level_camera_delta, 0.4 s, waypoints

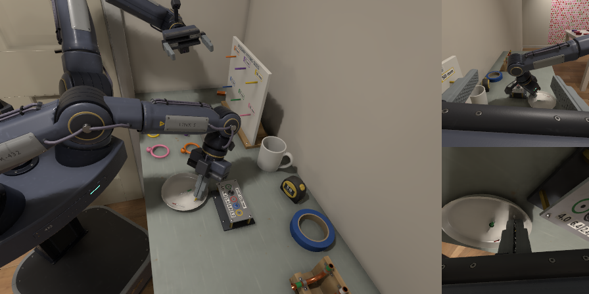R -11 569 418, -24 89 -38, 85 1 -53, 1. L -62 282 725, 42 7 -90, -90 13 -41, 110. Camera 591, 6 67 74, 100 -9 0

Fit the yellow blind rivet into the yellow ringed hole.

R504471493513501488504 L503505494503500500500
